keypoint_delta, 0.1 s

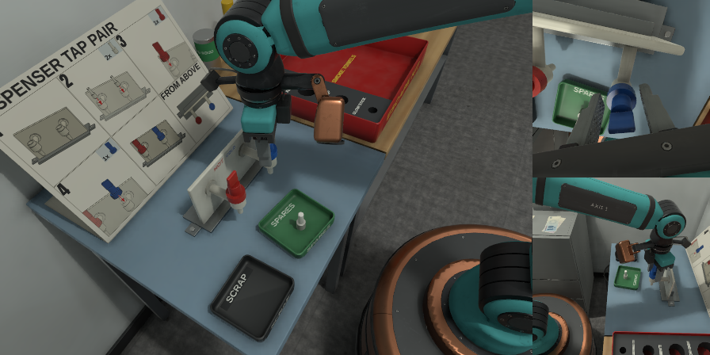R -35 470 439, 0 100 0, 13 0 99, 44. Camera 577, -6 78 62, 100 8 0

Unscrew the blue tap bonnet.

R501500501505500538494500458
